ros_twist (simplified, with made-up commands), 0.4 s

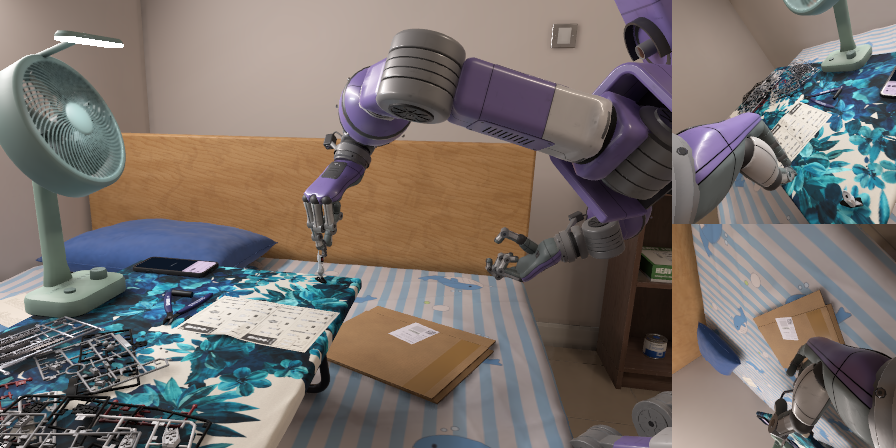R 483 52 246, 63 73 25, 29 7 -95, 23, tips 17 21 107, 17 73 108, 6 43 74, -10 40 66. L 492 455 320, 0 0 -100, 35 -94 0, 0, tips 15 -36 124, 17 -54 126, 6 -44 63, -10 -42 56. Camera -267 903 563, 82 -51 -24, -53 -85 1

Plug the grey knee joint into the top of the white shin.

right_twist: {linear: {x: 0.000, y: 0.000, z: 0.000}, angular: {x: 0.00, y: 0.00, z: 0.00}}
right_gripper: {position: 0.023}
right_thumb: {thumb_x: 0.000, thumb_y: 0.000, thumb_z: 0.000}
right_index: {index_x: 0.000, index_y: 0.000, index_z: 0.000}
right_middle: {middle_x: 0.000, middle_y: 0.000, middle_z: 0.000}
right_ring: {ring_x: 0.000, ring_y: 0.000, ring_z: 0.000}
left_twist: {linear: {x: 0.105, y: -0.052, z: 0.016}, angular: {x: 0.00, y: -0.01, z: -0.88}}
left_gripper: {position: 0.000}
left_thumb: {thumb_x: 0.003, thumb_y: 0.002, thumb_z: 0.002}
left_index: {index_x: 0.000, index_y: 0.000, index_z: 0.000}
left_middle: {middle_x: 0.000, middle_y: -0.003, middle_z: 0.000}
left_ring: {ring_x: 0.000, ring_y: -0.002, ring_z: -0.003}
